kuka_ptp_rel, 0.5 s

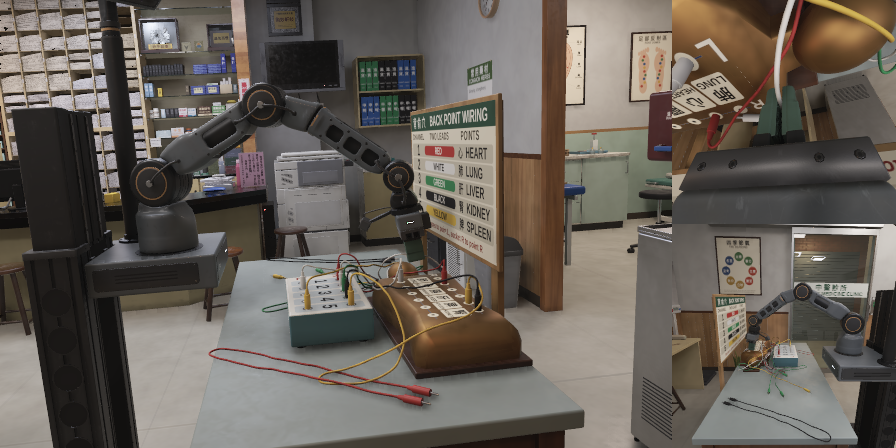R joints 14 53 74 1 44 -6, 636 -146 113, 16 -3 -99, 15 99 0, 3. Torso joints 546. Base. Camera 323 -1284 390, 11 98 -16, 99 -12 -6

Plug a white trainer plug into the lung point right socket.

PTP_REL {A1 -1.56, A2 -12.44, A3 11.35, A4 0.04, A5 0.85, A6 -0.20}
GRIP(0.0)
